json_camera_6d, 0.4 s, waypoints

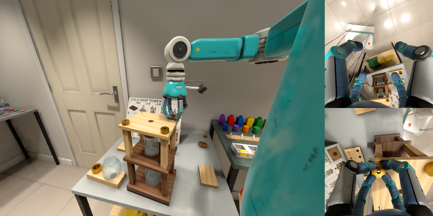R 43 28 402, 0 94 34, -93 12 -36, 19, tips 0 -16 121, 16 0 122, 0 16 122, -16 0 122. L -383 20 -194, 0 94 35, -98 6 -17, 77, tips 0 45 123, 45 0 123, 0 -46 123, -46 0 123. Base. Head -50 20. Camera 481, 0 -94 -34
{"right": {"position": [0.043, 0.028, 0.402], "rotation": [0.378, 0.314, -0.871, -0.926, 0.125, -0.357], "gripper": 0.019, "thumb": [0.000, -0.016, 0.121], "index": [0.016, 0.000, 0.122], "middle": [0.000, 0.016, 0.122], "ring": [-0.016, 0.000, 0.122]}, "left": {"position": [-0.383, 0.020, -0.194], "rotation": [0.184, 0.340, -0.922, -0.983, 0.060, -0.174], "gripper": 0.077, "thumb": [0.000, 0.045, 0.123], "index": [0.045, 0.000, 0.123], "middle": [0.000, -0.046, 0.123], "ring": [-0.046, 0.000, 0.123]}, "base": [0.000, 0.000, 0.000], "head": [-0.871, 0.348]}

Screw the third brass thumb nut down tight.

{"right": {"position": [0.042, 0.030, 0.403], "rotation": [0.365, 0.317, -0.875, -0.931, 0.121, -0.345], "gripper": 0.025, "thumb": [0.000, -0.020, 0.122], "index": [0.020, 0.000, 0.123], "middle": [0.000, 0.020, 0.123], "ring": [-0.020, 0.000, 0.122]}, "left": {"position": [-0.383, 0.020, -0.193], "rotation": [0.184, 0.340, -0.922, -0.983, 0.060, -0.174], "gripper": 0.078, "thumb": [0.000, 0.045, 0.123], "index": [0.045, 0.000, 0.123], "middle": [0.000, -0.046, 0.123], "ring": [-0.046, 0.000, 0.123]}, "base": [0.000, 0.000, 0.000], "head": [-0.870, 0.348]}
